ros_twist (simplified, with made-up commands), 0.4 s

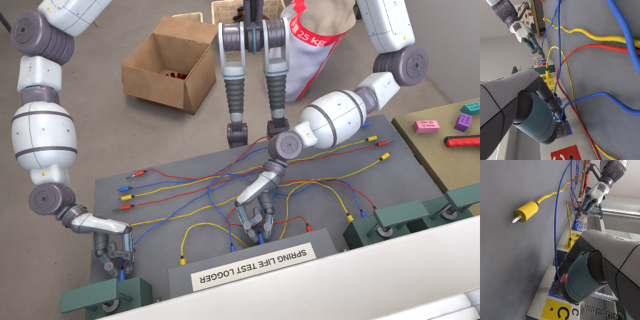R 744 -427 52, 86 19 -48, -21 98 1, 1, tips 22 43 153, 24 72 156, 9 56 79. L 682 -54 53, 88 12 -46, -14 99 -1, 1, tips 21 -42 153, 24 -72 155, 9 -56 80. Camera 966 -82 828, -57 -1 -82, 6 100 -6

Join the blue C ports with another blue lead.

right_twist: {linear: {x: 0.020, y: 0.003, z: 0.000}, angular: {x: 0.00, y: 0.00, z: 0.00}}
right_gripper: {position: 0.000}
right_thumb: {thumb_x: -0.004, thumb_y: -0.001, thumb_z: 0.000}
right_index: {index_x: 0.000, index_y: 0.000, index_z: 0.000}
right_middle: {middle_x: 0.000, middle_y: 0.000, middle_z: 0.000}
left_twist: {linear: {x: 0.014, y: 0.001, z: 0.001}, angular: {x: 0.00, y: 0.00, z: 0.00}}
left_gripper: {position: 0.000}
left_thumb: {thumb_x: 0.000, thumb_y: 0.000, thumb_z: 0.000}
left_index: {index_x: 0.000, index_y: 0.000, index_z: 0.000}
left_middle: {middle_x: 0.000, middle_y: 0.000, middle_z: 0.000}
